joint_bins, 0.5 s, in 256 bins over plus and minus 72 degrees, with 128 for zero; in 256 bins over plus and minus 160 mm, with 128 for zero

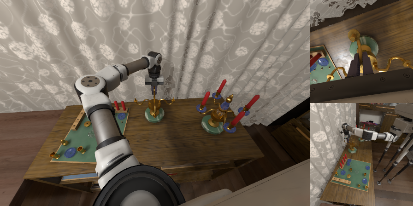R joints -20 100 98 79 75 89 -41, 789 -185 945, -8 3 -100, -28 -96 -1, 8. Torso joints 653. Base. Camera 246 -23 1444, 66 -20 -73, -29 -96 0

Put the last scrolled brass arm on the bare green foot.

128 127 129 128 129 126 128 1 128 128 128 128
